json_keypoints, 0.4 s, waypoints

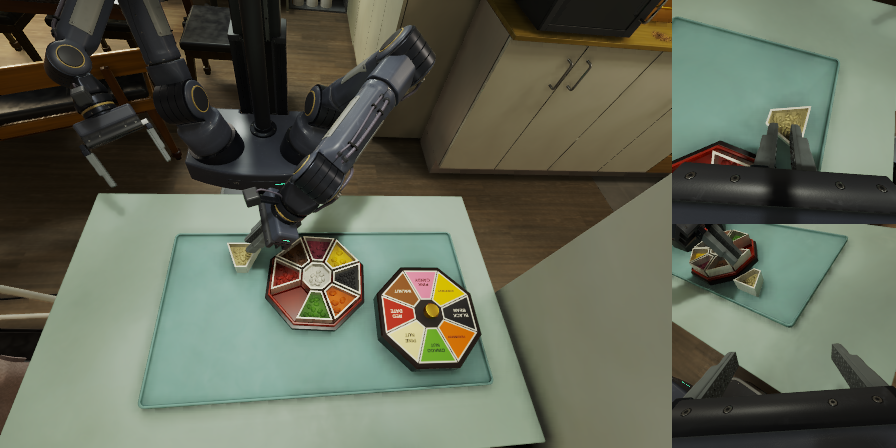R 340 -231 912, 58 45 -68, 56 -82 -7, 110. L 507 14 871, 12 -58 -80, -98 -19 0, 14. Base. Camera 841 103 1479, -53 13 -84, 7 99 10
{"right": {"points": [270.9, -285.6, 993.0, 303.4, -177.6, 916.2, 376.7, -284.5, 906.8]}, "left": {"points": [492.5, 84.4, 967.7, 490.2, 11.2, 871.2, 523.1, 17.7, 871.3]}, "base": [0.0, 0.0, 0.000]}

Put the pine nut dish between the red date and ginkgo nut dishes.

{"right": {"points": [270.8, -286.1, 992.7, 303.4, -178.1, 915.9, 376.7, -285.1, 906.7]}, "left": {"points": [480.6, 59.7, 955.3, 461.3, -10.1, 858.1, 494.9, -11.1, 858.0]}, "base": [-0.1, -0.1, 0.000]}
